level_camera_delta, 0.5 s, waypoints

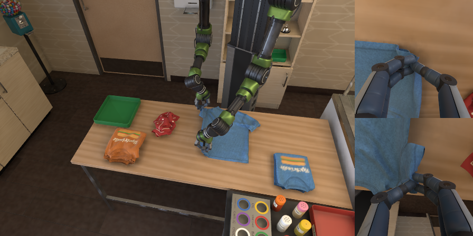R 95 1108 1124, -7 100 2, -100 -6 -6, 0, tips 0 -4 141, 12 6 144, -12 7 144. L 83 1146 816, -6 100 2, -97 -6 22, 0, tips 0 4 140, 12 -6 144, -12 -6 143. Base. Camera 1190, -4 73 68, 100 6 0

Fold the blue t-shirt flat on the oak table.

R548479489500517509500t500519488i500482491m500482492 L514494496502500511500t500481489i500517492m500517492 B500500500
